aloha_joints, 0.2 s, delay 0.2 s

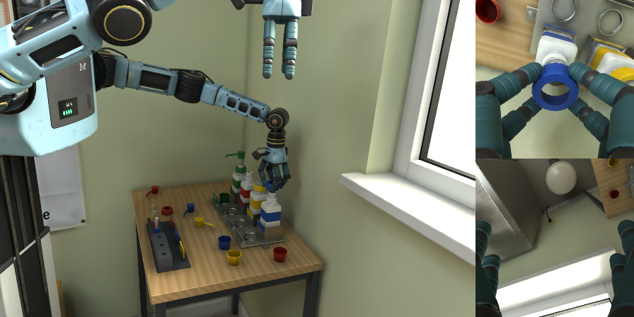R joints 123 -6 -132 15 -39 112 108, 577 -113 602, 0 0 -100, 0 100 0, 112, tips 19 -66 131, 19 66 131, -19 66 131, -19 -66 131. L joints 78 33 -97 46 -88 73 143, 604 322 200, 0 0 -100, -63 78 0, 21, tips 19 19 130, 19 -18 130, -19 -19 130, -19 20 130. Torso joints 872. Base. Camera 553 -787 642, -6 95 -31, 100 7 4
[1.369, 0.571, -1.698, 0.801, -1.535, 1.281, 2.489, 0.19, 0.019, 0.019, 0.130, 0.019, -0.018, 0.130, -0.019, -0.019, 0.130, -0.019, 0.020, 0.130, 2.147, -0.111, -2.311, 0.258, -0.673, 1.947, 1.893, 1.00, 0.019, -0.066, 0.131, 0.019, 0.066, 0.131, -0.019, 0.066, 0.131, -0.019, -0.066, 0.131, 0.872, 0.000, 0.000, 0.000]

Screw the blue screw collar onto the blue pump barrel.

[1.320, 0.529, -1.699, 0.727, -1.536, 1.235, 2.460, 0.06, 0.019, 0.010, 0.126, 0.020, -0.001, 0.123, -0.018, -0.002, 0.124, -0.018, 0.002, 0.123, 2.150, -0.109, -2.310, 0.263, -0.672, 1.945, 1.895, 1.00, 0.019, -0.066, 0.131, 0.019, 0.066, 0.131, -0.019, 0.066, 0.131, -0.019, -0.066, 0.131, 0.872, 0.000, 0.000, 0.000]
